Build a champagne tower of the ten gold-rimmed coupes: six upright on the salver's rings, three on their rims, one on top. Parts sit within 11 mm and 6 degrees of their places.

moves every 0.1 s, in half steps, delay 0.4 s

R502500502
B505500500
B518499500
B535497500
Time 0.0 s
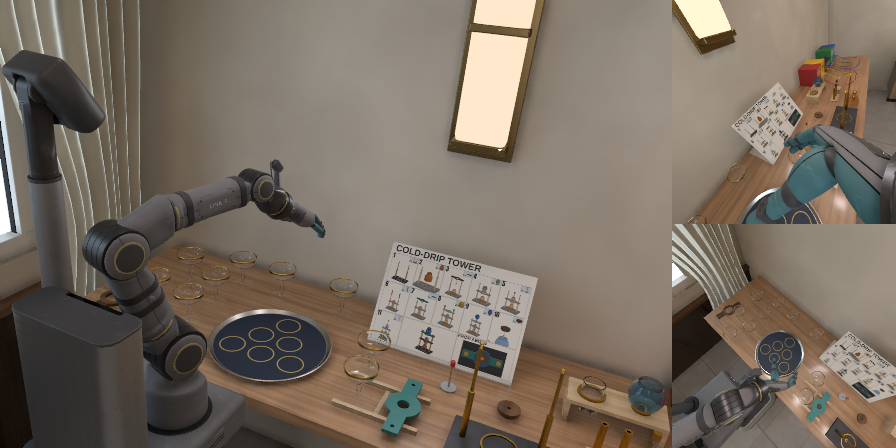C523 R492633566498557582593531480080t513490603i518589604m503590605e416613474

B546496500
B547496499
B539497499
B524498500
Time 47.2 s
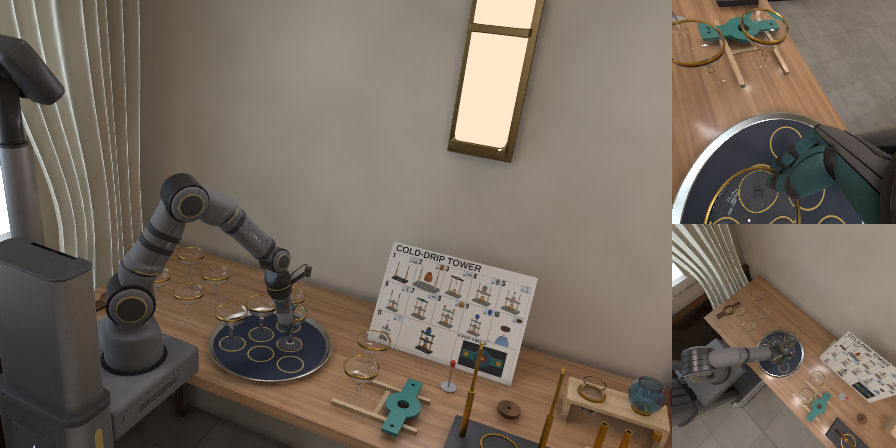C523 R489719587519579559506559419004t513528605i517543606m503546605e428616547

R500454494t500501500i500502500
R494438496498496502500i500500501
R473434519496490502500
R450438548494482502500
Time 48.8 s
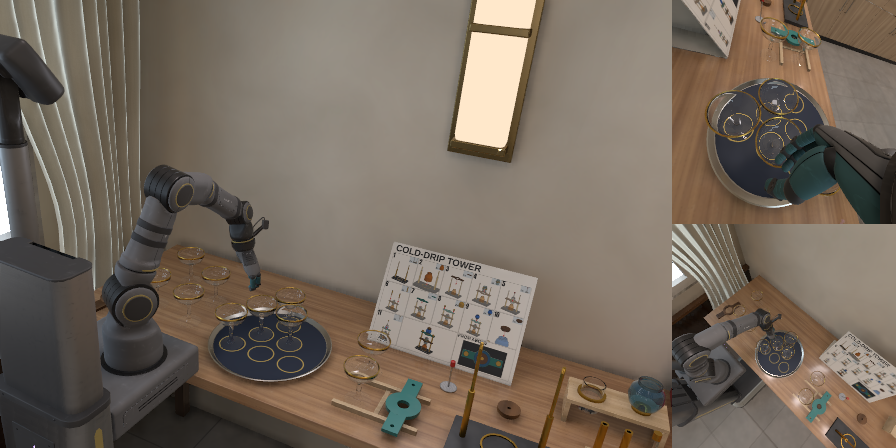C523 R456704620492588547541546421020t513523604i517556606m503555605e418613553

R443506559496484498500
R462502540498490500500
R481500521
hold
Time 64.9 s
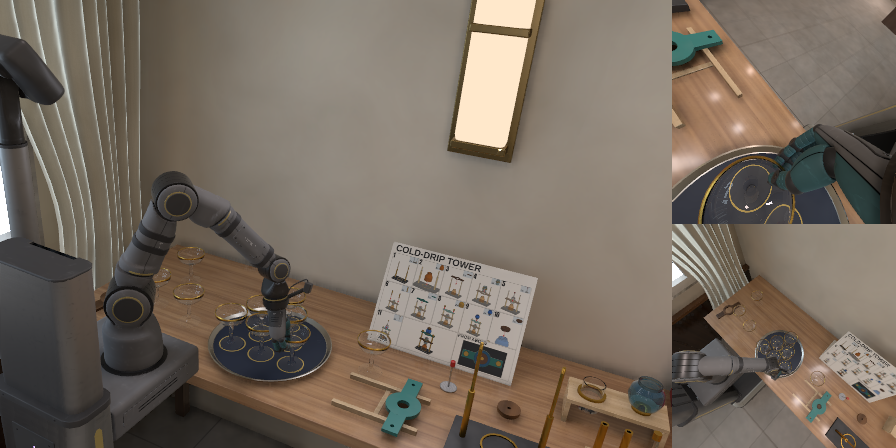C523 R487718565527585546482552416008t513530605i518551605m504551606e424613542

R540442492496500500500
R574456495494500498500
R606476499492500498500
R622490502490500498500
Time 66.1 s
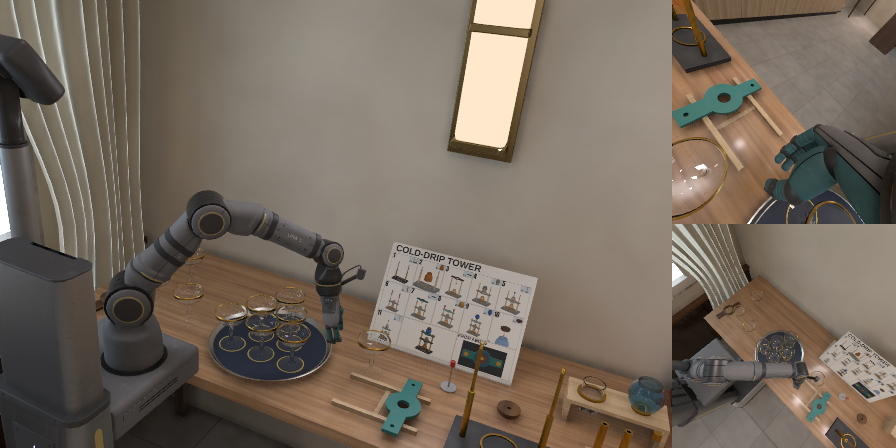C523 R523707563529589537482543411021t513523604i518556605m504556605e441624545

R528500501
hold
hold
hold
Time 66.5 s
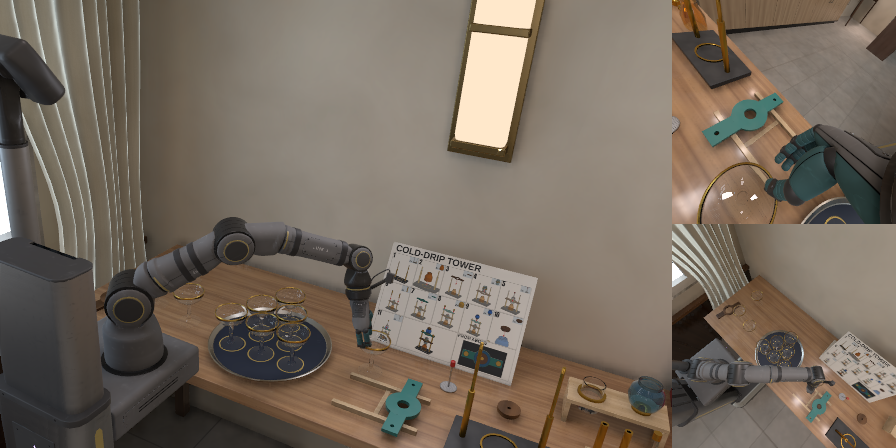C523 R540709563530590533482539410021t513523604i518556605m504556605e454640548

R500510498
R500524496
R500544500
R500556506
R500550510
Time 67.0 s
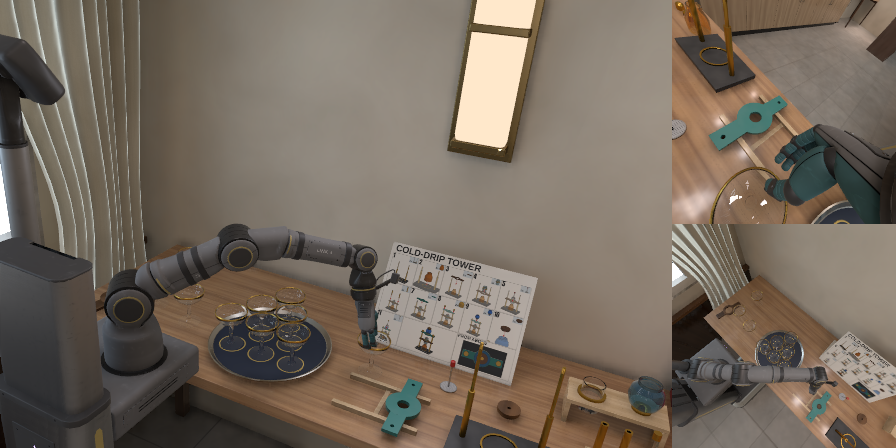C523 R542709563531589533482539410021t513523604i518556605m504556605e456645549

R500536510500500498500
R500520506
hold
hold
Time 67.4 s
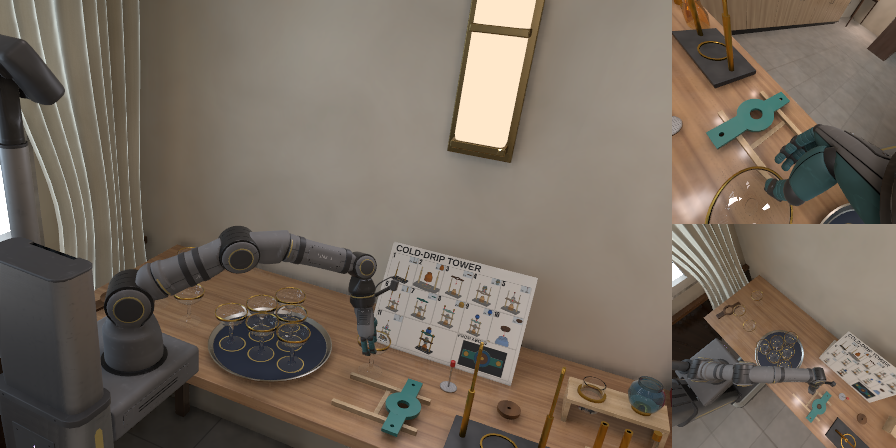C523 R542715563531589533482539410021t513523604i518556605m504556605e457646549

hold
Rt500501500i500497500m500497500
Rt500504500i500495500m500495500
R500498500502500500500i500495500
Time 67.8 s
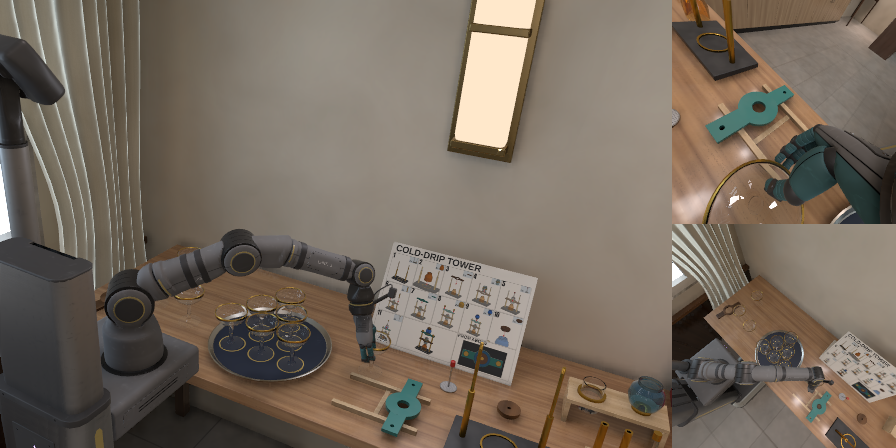C523 R543720564531589533483539410021t513523604i518556605m504556605e458648550

Ri500495500m500495500
Rt500503501i500495500m500495500
R500500500502500500500i500495500m500495500
Rt500504500i500494500m500495500
Rt500506500i500494500m500495500
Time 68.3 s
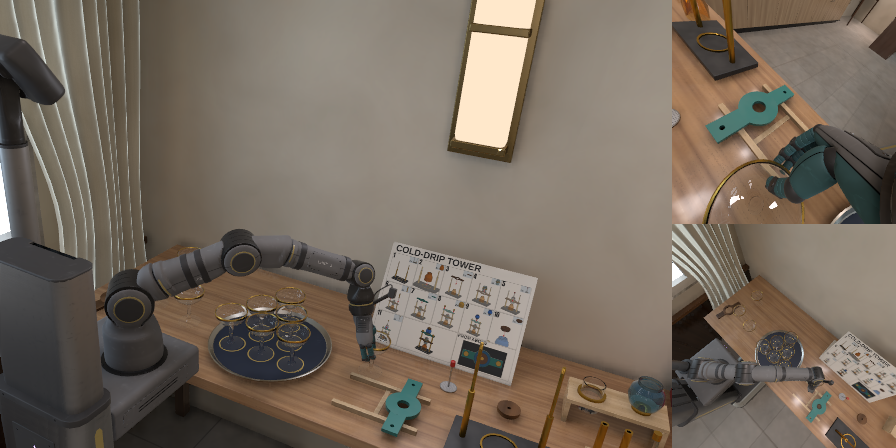C523 R543720564532589533483540410013t513526604i518552605m504552605e458648550

R498498502502500500500t500506500m500499500
R498498502504498498500t500505500m500501500
R500490500514496495500t500503499i499496499m500498499
R498476498522494493500t500506497i499493497m500496498
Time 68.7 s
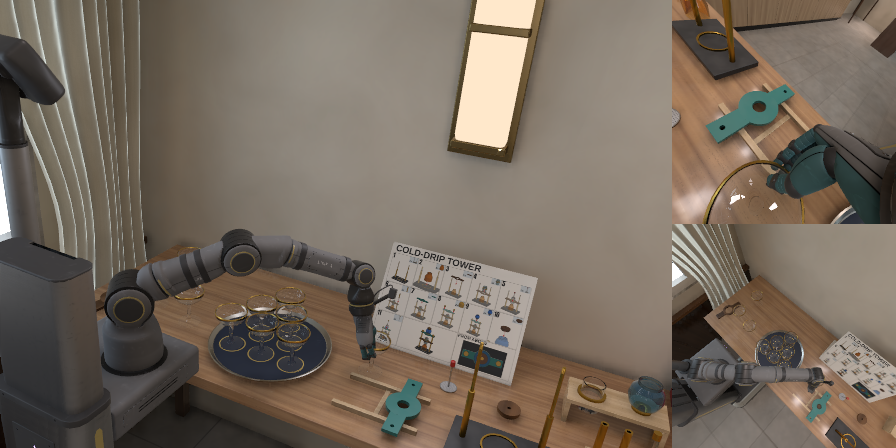C523 R543720564532589534483541410004t513529605i518546606m504546606e458648550

R488452503520494495500t501507497
R474432511512494497500t501509497
R453422526504494500500t502511496i499494498m500497499
R434420539502492500500t502510497i499495498
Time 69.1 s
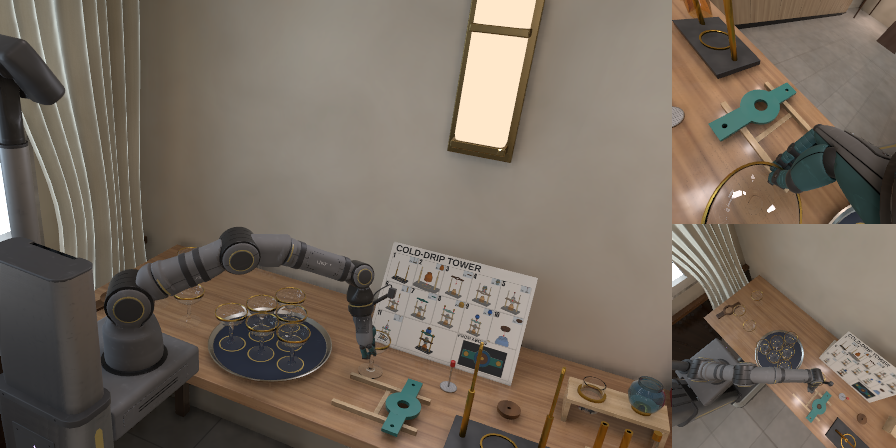C523 R543720564532586539485545412000t513532605i518544606m504546605e457646549

R418424548502490500500t502510496i499493497e436422495
R410428550502490500500t502511496i500492497m500496499
R410434550502490502500
R408434552504490502500
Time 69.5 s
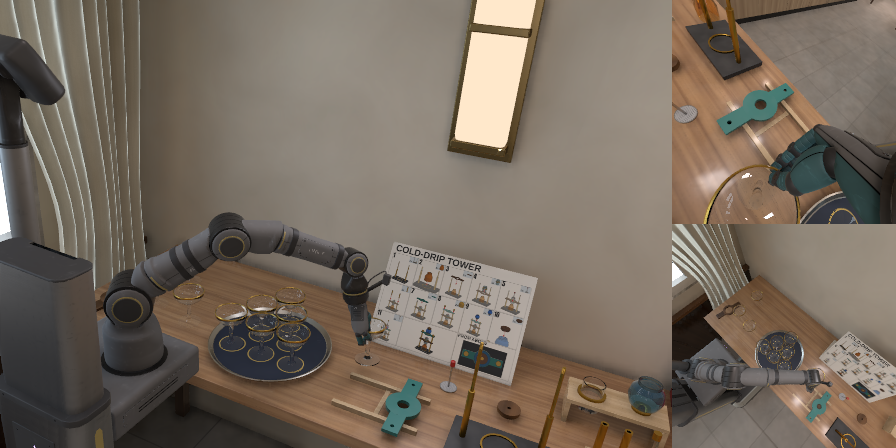C523 R538708567532583546489552415000t512532604i518543606m504545605e452636545

R410436554504488502500
R408436554504488502500
R406440554502488502500
R404448554502488502500
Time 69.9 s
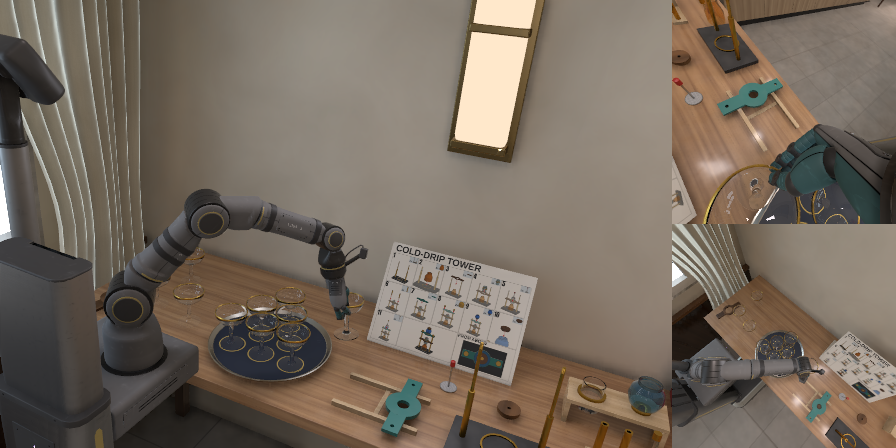C523 R522696575530582549494553415000t512532604i519542605m503545606e440623545

R400470557502490502500
R399490559502490504500
R406508554502492504500
R418514548502492502500
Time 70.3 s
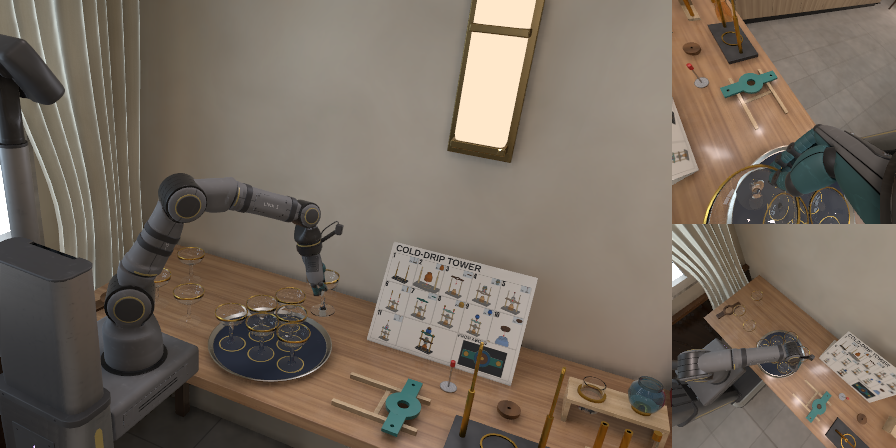C523 R506685585526581552500554416000t512532604i519542605m503544606e427615544

R438516537
R459510524
R479506513
hold
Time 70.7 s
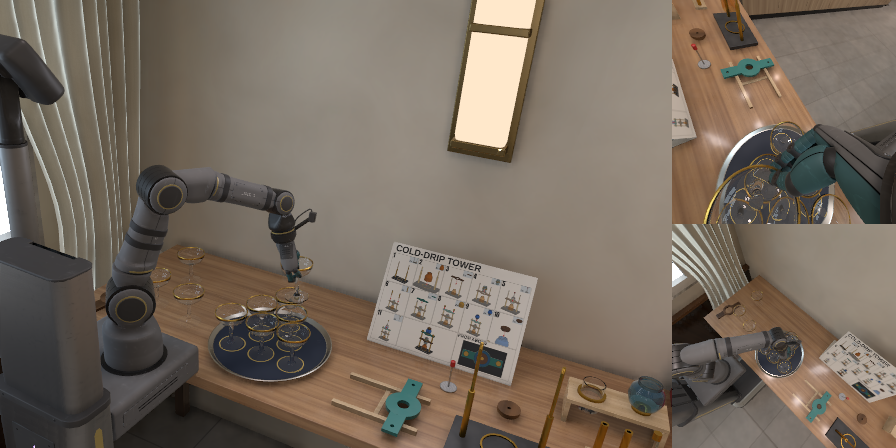C523 R488684595522581555504555417000t512532604i519542605m503544606e416611544

hold
hold
hold
R502508498502500504500
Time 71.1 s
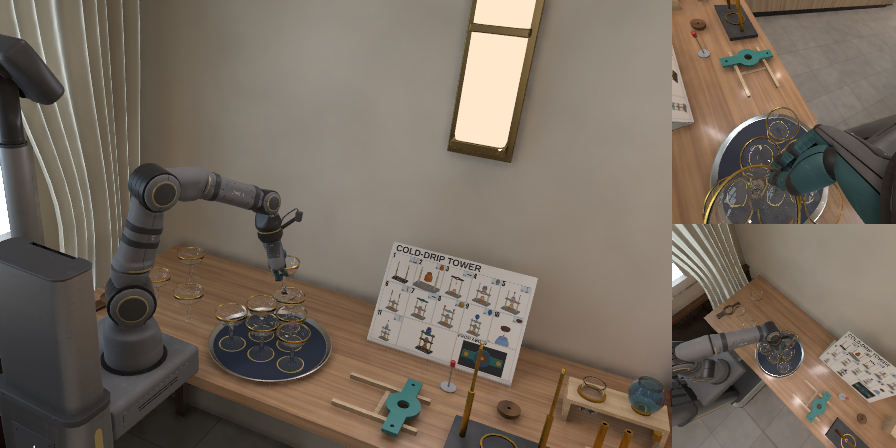C523 R481686599521581555505556417000t512532604i519542605m503544606e413610544

R502516498504500508500
R504528498506500510500
R504534500506498508500
R502532500504500506500t503511496i498493497m500496497
R502522498
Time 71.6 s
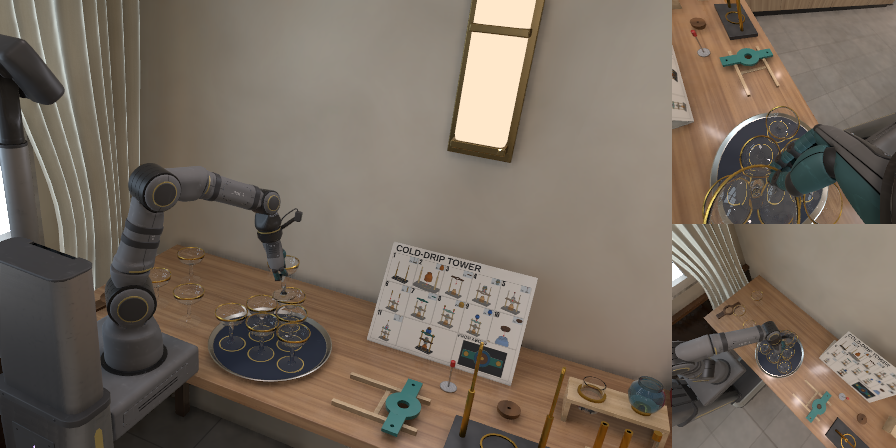C523 R481686599521581555505556417000t512532604i519542605m503544606e413610544

hold
hold
R500500500
hold
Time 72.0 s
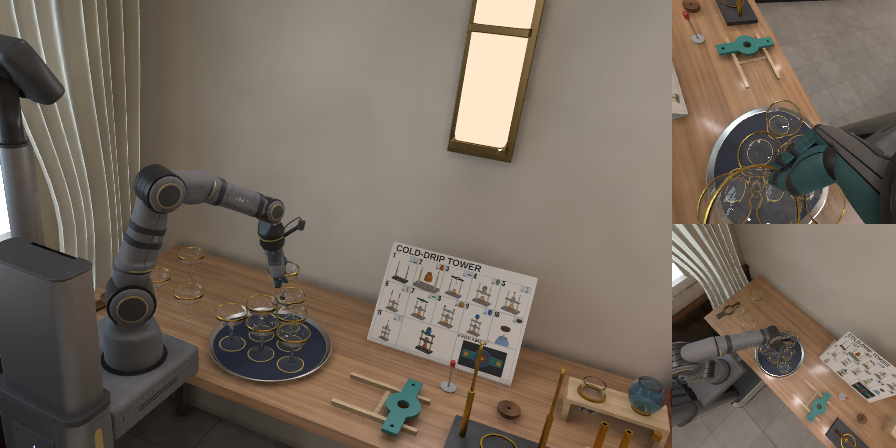C523 R481691599516580558502559419000t513531604i518542605m503544605e416611545

hold
R500500500500498500500t501506499i500496499m500498500
Rt501500500i500500501m500499500
R502500500500498500500t500499500i500501500m500501500
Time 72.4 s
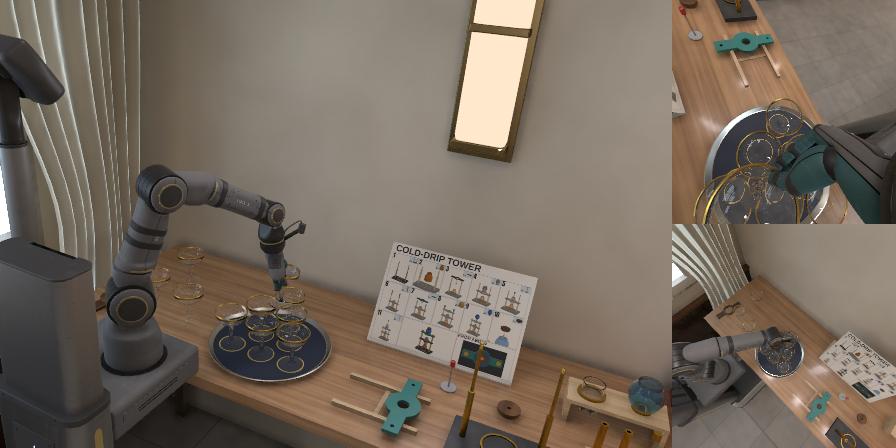C523 R481693599516580558502559419000t513531604i517542605m503544604e416611545

R502498502500498500500t500499499i500502499m500502499
Rt500499500i500506501m500503500
R500500500500498500500t501498500i500506501m500503500
R500500500500498500500t501492499i500515499m500509500
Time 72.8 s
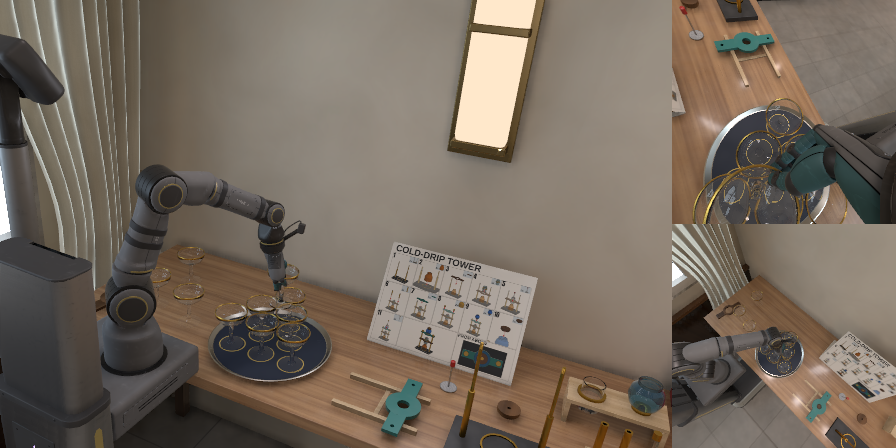C523 R481693599516580558502559419001t512530605i518543606m503544605e416611545

R500498500t500493500i500517498m500509500
R502488498t500496500i500511498
R502474494i500504500m501503501
R498452490500498500500
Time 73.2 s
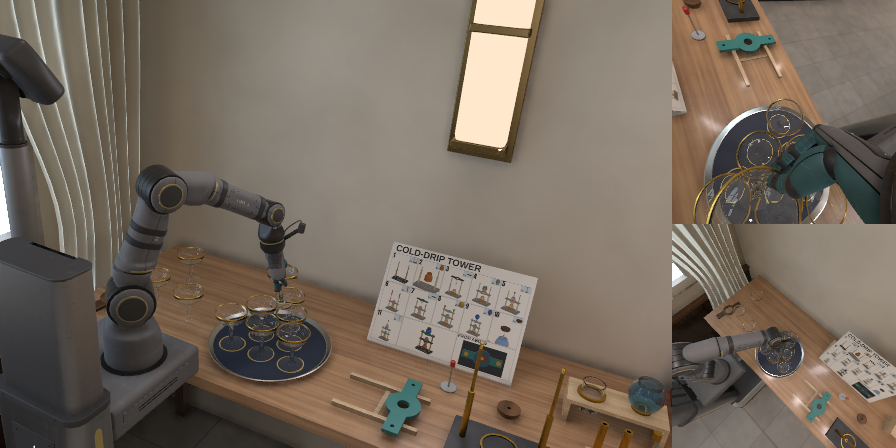C523 R481693599515580558503559419005t513528605i517544606m503548605e416611545

R488438491498496500500
R454442504496488502500
R419460518492478502500
R391486529490470502500
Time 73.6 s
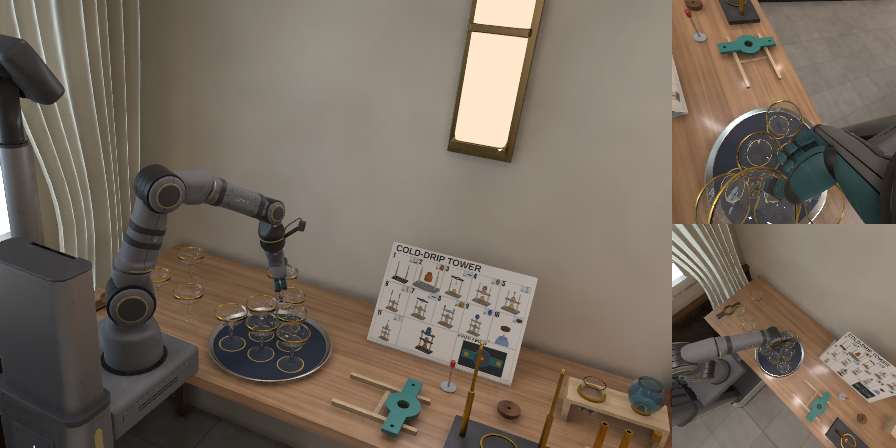C523 R481690598515580558504559419021t513522605i517557605m503556605e415611544

R381512533488462501500
R385536533486460501500
R389554531486456501500
R393566529486456501500
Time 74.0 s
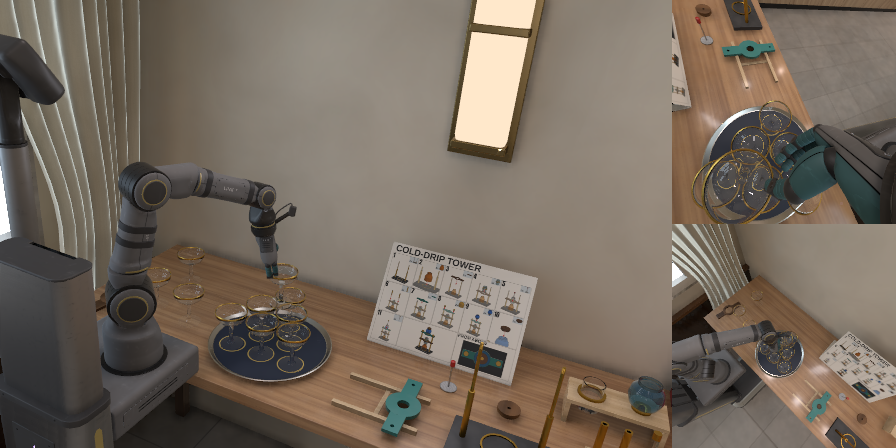C523 R472681599510581557510556418021t513522605i517556605m504556606e408609542

R395570529486456499500
R395572529486458499500
R395572529486460499500
R401568527490464498500
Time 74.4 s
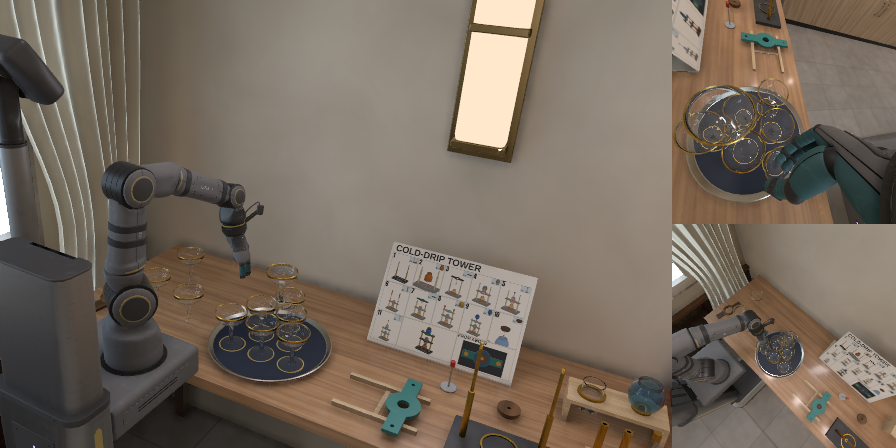C523 R451688604496586551531550419021t513522605i517556605m504556606e401608540

R411560524492470498500
R431546519494478498500
R453532514
R476516507498494500500
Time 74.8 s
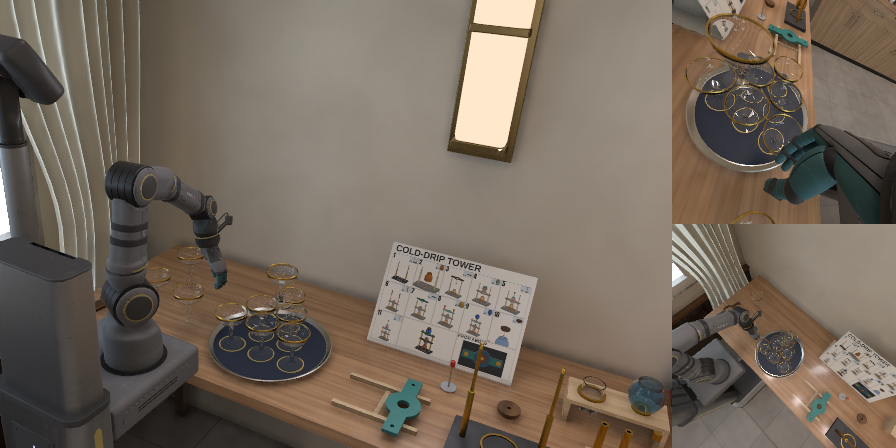C523 R432701609486590541551542425021t513522605i517556605m504556606e401608543

R492506502500498500500
hold
hold
hold
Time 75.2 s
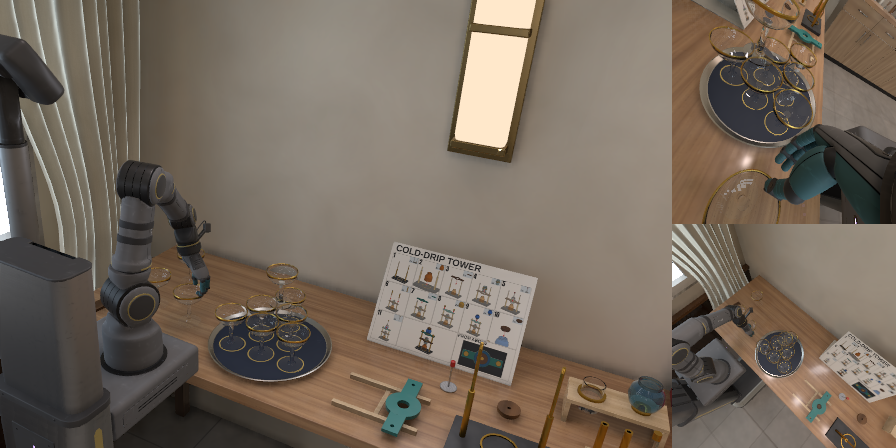C523 R420708612482592536561539431021t513522605i517556605m504556606e405609548

hold
hold
R502500500
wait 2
R504512500e516504505
R504524500
R500544502
R494554506
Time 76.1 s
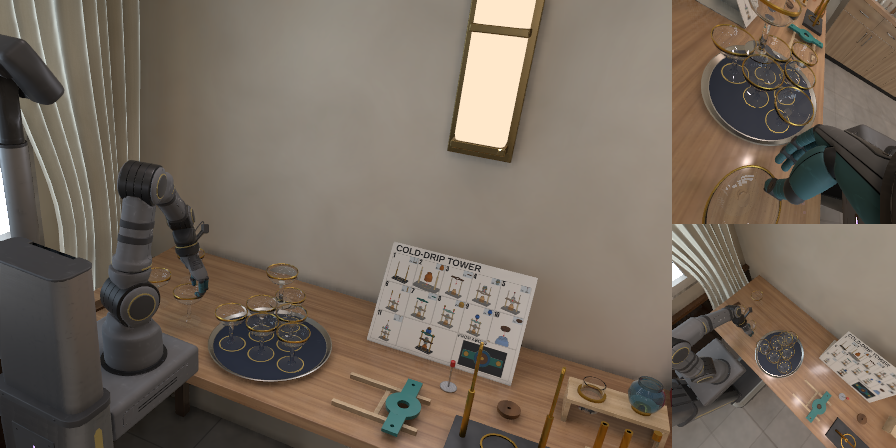C523 R420709612482592536561539431021t513522605i517556605m504556606e405610548

R494550508
R496536506
R498520504
hold
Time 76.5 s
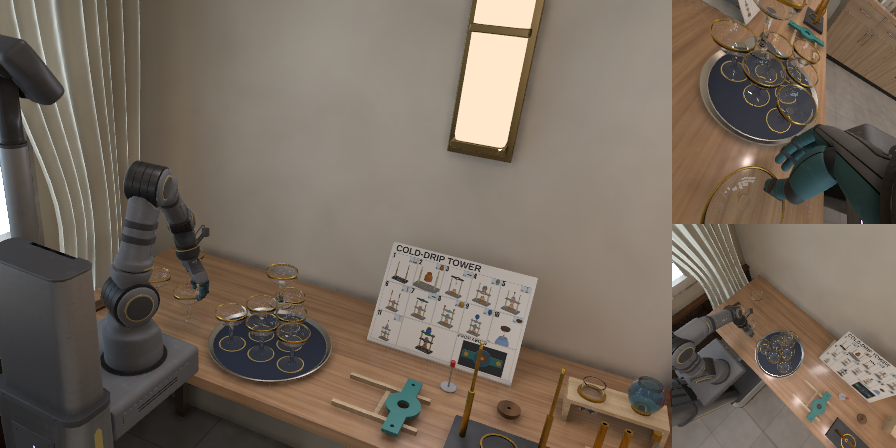C523 R420713612482592536561539431021t513522605i517556605m504556606e408611550

hold
hold
Rt500504500i500497500m500497500
Rt500506500i500494500m500494500
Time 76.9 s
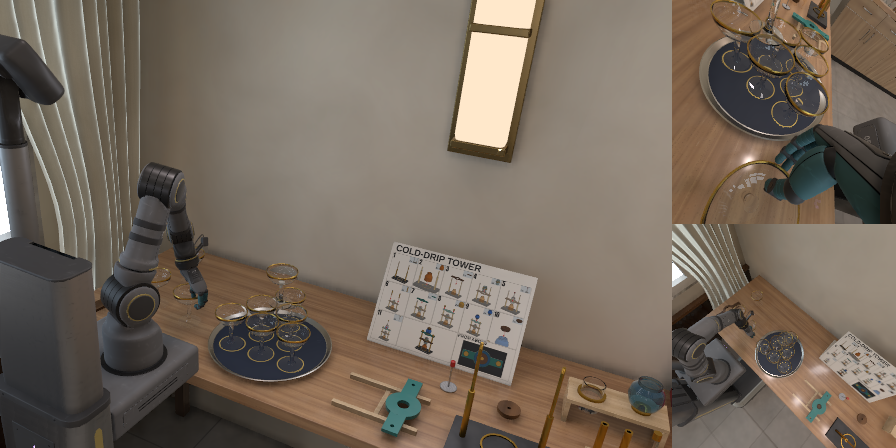C523 R419720613482592536561539431021t513522605i517556605m504556606e413613556

R502498500502500502500
Rt500505500i500494500m500494500
Rt500505500i500494500m500494500
Rt500505500i500494500m500494500
R500500500502500502500t500505500i500493500m500494500
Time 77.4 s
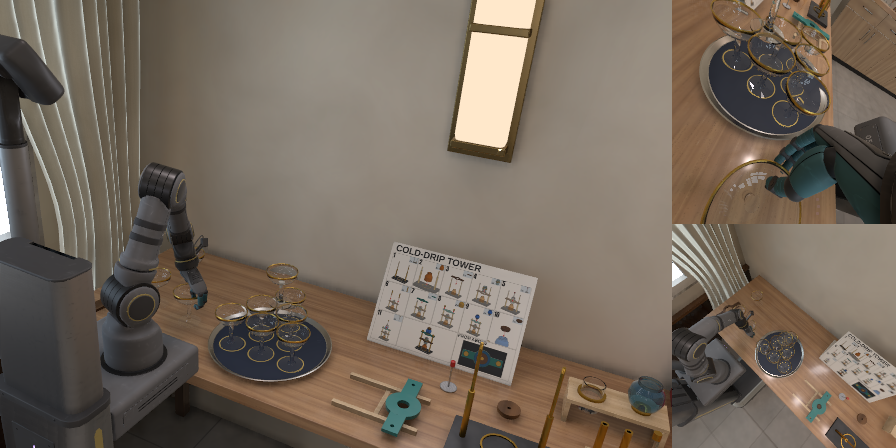C523 R419720613482592536561539431013t513526605i517553606m504552606e413613556

Rt500505500m500499500
R502500500502500502500t500503499i500497499m500498499
R502498500502500504500t500507497i500496498m500497498
R502490498510498510500t501511495i500494497m500496497
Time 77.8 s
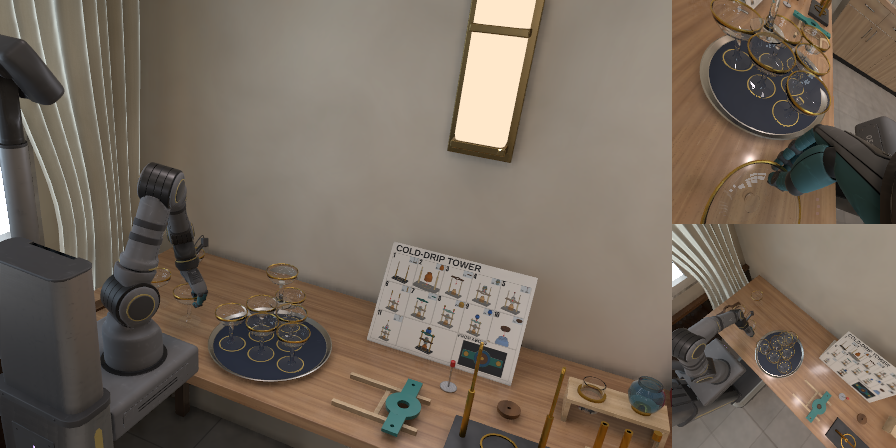C523 R419720613481591537561540432002t513531605i517546606m504546606e413613556

R504478496517498515500t501512496i500493497
R510454492517502511500t501509497i499494498
R517430487510508508500t501508497i499496498m500498499
R527408479504516502500
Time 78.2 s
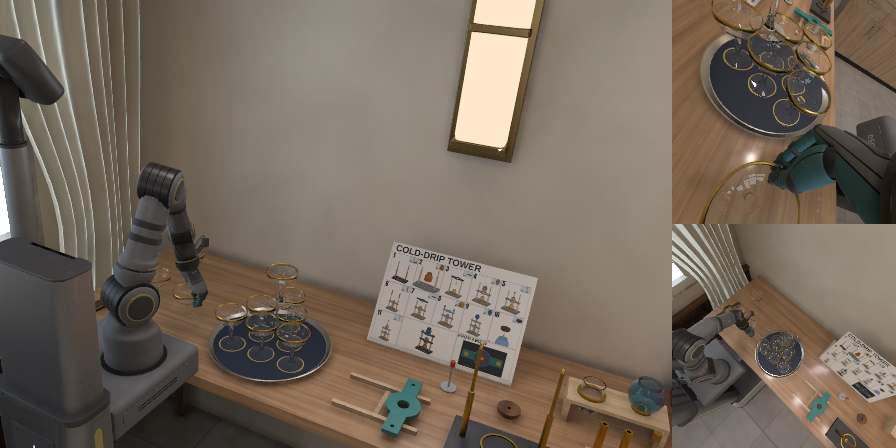C523 R419720613480590538560542432000t513532605i518544606m504545606e413613555

R535398470502522502500t501509497i500495498m500497499
R540394464502526502500t501510497i500494498
R546396462502528504500t501511496i499493497
R556406455502530504500
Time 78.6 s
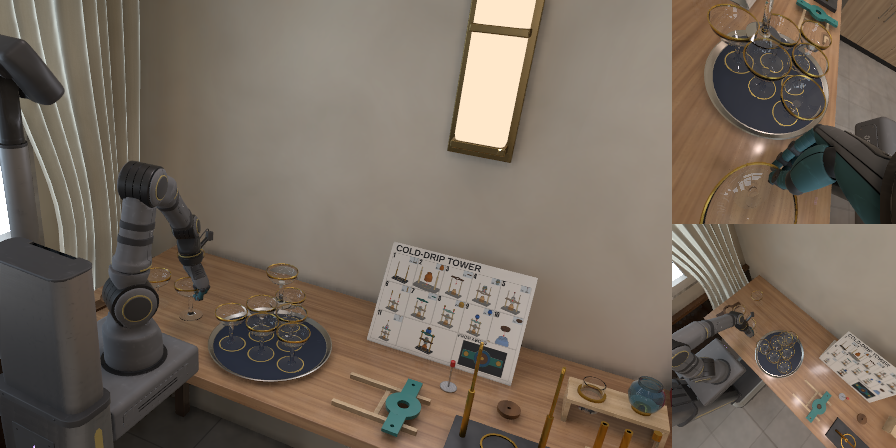C523 R421711612475585546556551435000t513532604i518544605m503545605e406609547

R568422449502530504500
R579450440502532502500
R589474436502530502500
R595494434502530502500
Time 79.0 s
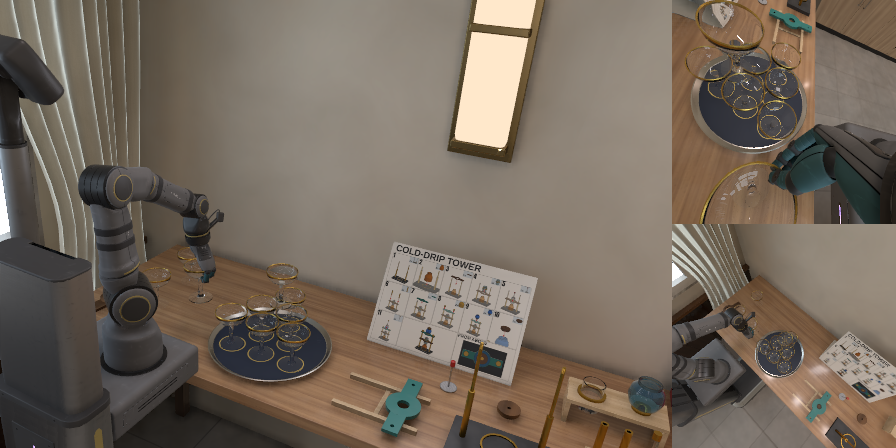C523 R428693606482584551544553428000t513532604i518544605m503545605e390609537

R597502433502528500500
R589504440502524500500
R576504448502518500500
R556502463500512500500
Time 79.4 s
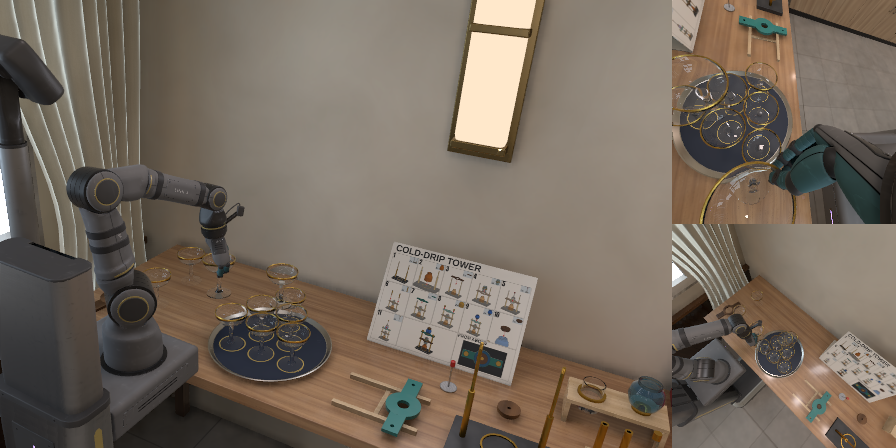C523 R442685595490583555529555422000t513532604i517545605m503544605e385610534

R539502476500508500500
R522500489
hold
hold
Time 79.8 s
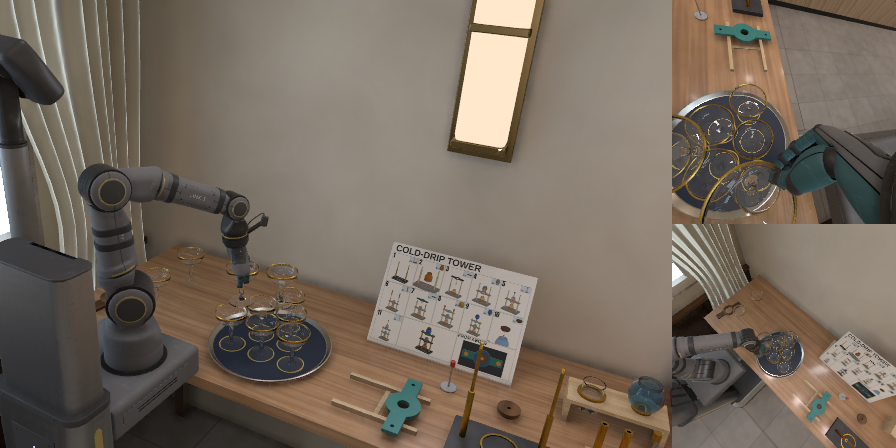C523 R457685585497582557518556419000t513533604i517545605m503544605e390609535

hold
hold
hold
hold
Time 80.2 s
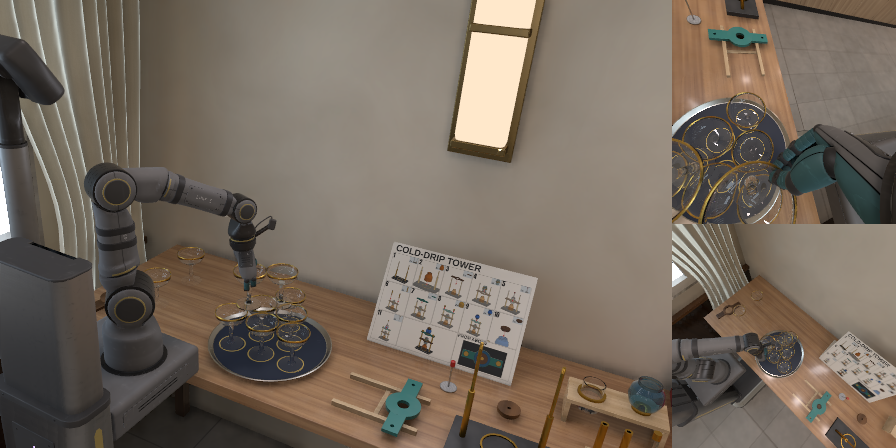C523 R461685583499582557516556419000t513533604i517545605m503544605e392608536

R500500502
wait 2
R504506504502500500500
R508514508
R510528510502500498500
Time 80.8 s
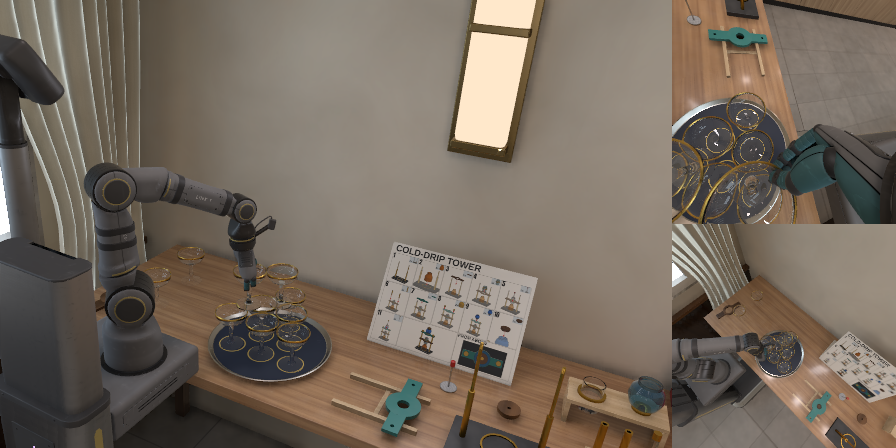C523 R461686583499583556516556419000t513533604i517545605m503544605e392608536

R508536510502500498500
R506532506
R502522504
R502512502
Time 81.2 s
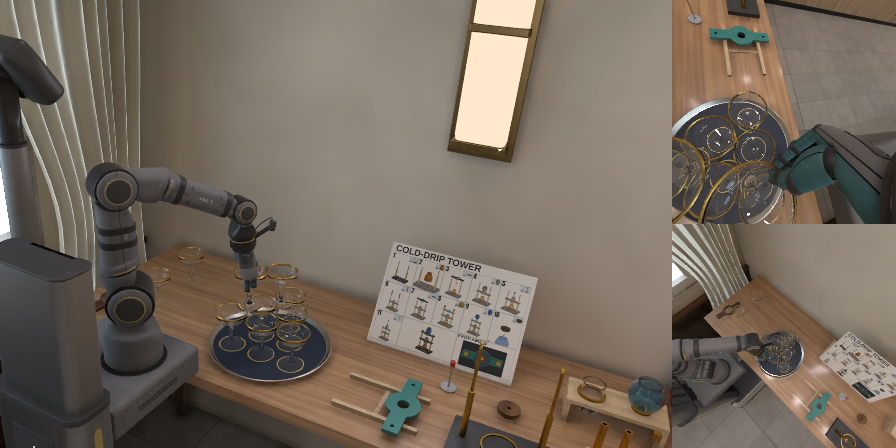C523 R461687584499582557516556419000t513533604i517545605m503544605e393608536

hold
hold
hold
Rt501509497i500495498
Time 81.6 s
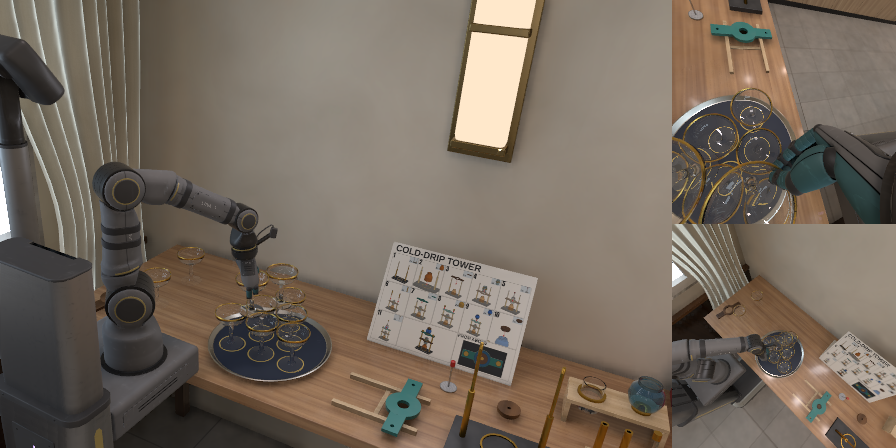C523 R462692585500582557517557419000t513533604i517545605m503544605e396608537

Rt500503499i500498499m500499499
R502500500500498500500t500499500i500501500m500501500
Rt500499500i500501500m500502500
R500500502500498500500t500498500i500502500m500502500
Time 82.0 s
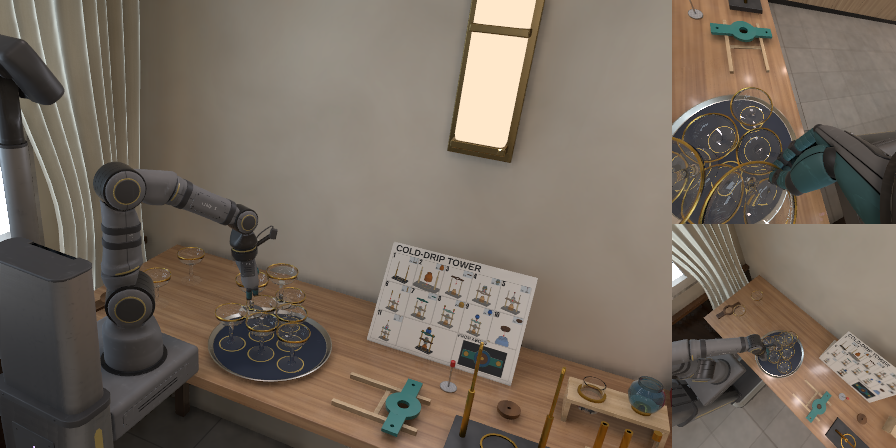C523 R462693585500582558517557419000t513533604i517545605m503544605e397608538

R500500502500498500500t500498500i500502500m500503500
Rt500494500i500506500m500507500
R502498500500498500500t500493500i500509500m500509500
R502488498
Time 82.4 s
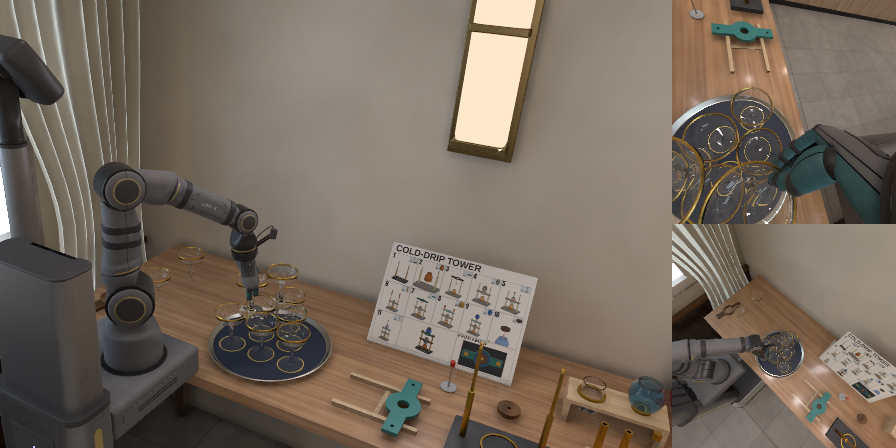C523 R462693585500582557517557419002t513531605i517546605m503546605e397608538

R502474496
R502452494
R500434496500498500500
R487426521498494498500
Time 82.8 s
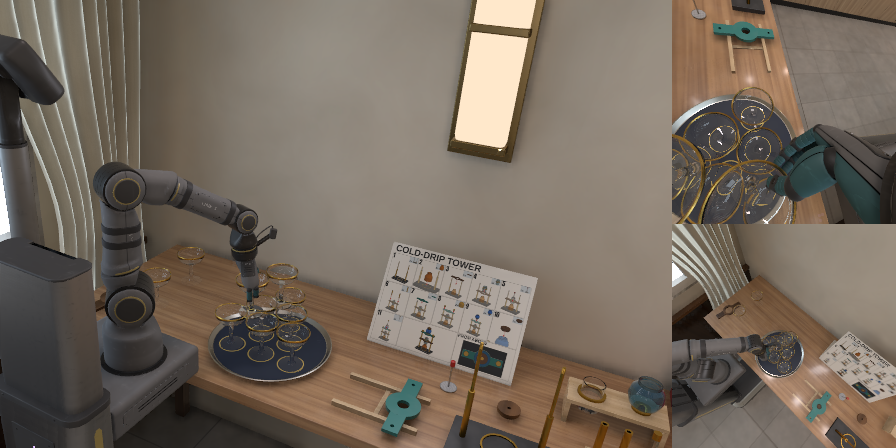C523 R462693585499582557518557420015t512525605i517553605m503553605e397608537

R470432553498488498500
R454456584496484496500
R445482603496480496500
R441508609496478496500
